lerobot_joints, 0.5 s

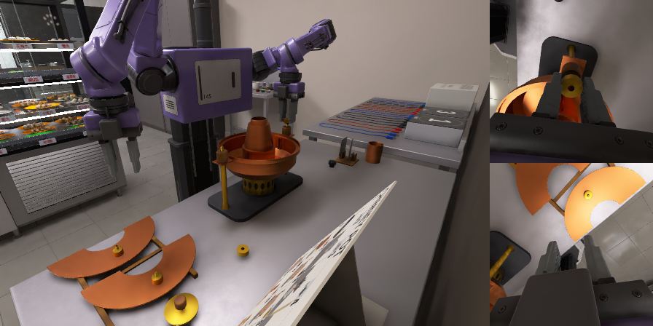R joints 158 -5 -38 120 38 -55 -10, 378 -439 224, 0 0 -100, -44 -90 0, 36. L joints 126 44 66 129 84 92 149, 363 115 229, 0 0 -100, 99 16 0, 28. Torso joints 725. Base. Camera 928 -561 455, -70 59 -41, 65 76 -2
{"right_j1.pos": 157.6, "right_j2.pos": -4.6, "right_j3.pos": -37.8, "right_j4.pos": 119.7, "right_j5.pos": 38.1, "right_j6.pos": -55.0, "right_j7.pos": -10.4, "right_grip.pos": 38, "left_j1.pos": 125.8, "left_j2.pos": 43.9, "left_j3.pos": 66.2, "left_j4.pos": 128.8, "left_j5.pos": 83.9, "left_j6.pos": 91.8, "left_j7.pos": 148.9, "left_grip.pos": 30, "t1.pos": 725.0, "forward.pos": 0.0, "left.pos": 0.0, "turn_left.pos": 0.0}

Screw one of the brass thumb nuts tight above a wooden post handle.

{"right_j1.pos": 157.6, "right_j2.pos": -4.6, "right_j3.pos": -37.8, "right_j4.pos": 119.7, "right_j5.pos": 38.1, "right_j6.pos": -55.0, "right_j7.pos": -10.4, "right_grip.pos": 38, "left_j1.pos": 125.2, "left_j2.pos": 43.8, "left_j3.pos": 65.8, "left_j4.pos": 129.0, "left_j5.pos": 83.3, "left_j6.pos": 91.1, "left_j7.pos": 149.5, "left_grip.pos": 20, "t1.pos": 725.0, "forward.pos": 0.0, "left.pos": 0.0, "turn_left.pos": 0.0}
